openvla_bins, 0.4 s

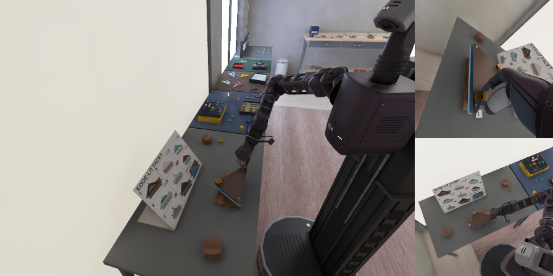R 172 132 959, 3 81 59, -72 43 -55, 8, tips 11 24 104, 13 53 105, 5 38 52, -9 36 47, -18 35 43. Base. Camera 1501, -3 -81 -59

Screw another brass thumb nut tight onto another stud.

128 125 126 128 128 128 51 118 96 141 124 156 140 128 128 129 128 128 128 128 128 128 128 128 128
